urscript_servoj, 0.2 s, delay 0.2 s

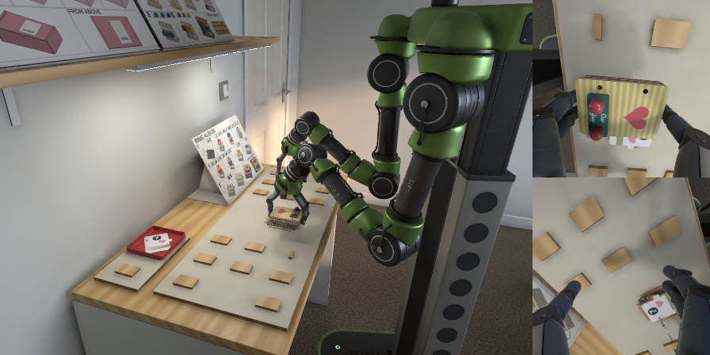R joints 21 -12 138 -13 -89 -162, 376 -357 940, 0 2 -100, -74 67 1, 114, tips 0 -66 146, 12 65 147, -12 65 147. L joints -49 2 119 -20 -86 -152, 387 -75 911, -1 0 -100, 96 -28 -1, 97, tips 0 57 146, 12 -57 146, -12 -57 146. Torso joints 623. Base. Camera 404 986 1515, 5 -91 -40, -100 -6 1
servoj([0.3594, -0.2030, 2.4147, -0.2284, -1.5567, -2.8346]) # right
rq_move(25) # right
set_thumb([0.000, -0.066, 0.146]) # right
set_index([0.012, 0.065, 0.147]) # right
set_middle([-0.012, 0.065, 0.147]) # right
servoj([-0.8580, 0.0371, 2.0726, -0.3566, -1.5052, -2.6568]) # left
rq_move(59) # left
set_thumb([0.000, 0.057, 0.146]) # left
set_index([0.012, -0.057, 0.146]) # left
set_middle([-0.012, -0.057, 0.146]) # left
set_torso([0.623])
set_base([0.000, 0.000, 0.0000])

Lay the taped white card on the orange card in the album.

servoj([0.4918, -0.1414, 2.3835, -0.2398, -1.5777, -2.8408]) # right
set_thumb([0.000, -0.067, 0.146]) # right
set_index([0.012, 0.066, 0.147]) # right
set_middle([-0.012, 0.066, 0.147]) # right
servoj([-0.9926, 0.2283, 1.8263, -0.4227, -1.4986, -2.5220]) # left
rq_move(89) # left
set_thumb([0.000, 0.048, 0.147]) # left
set_index([0.012, -0.048, 0.147]) # left
set_middle([-0.012, -0.049, 0.148]) # left
set_base([0.000, 0.000, -0.0001])
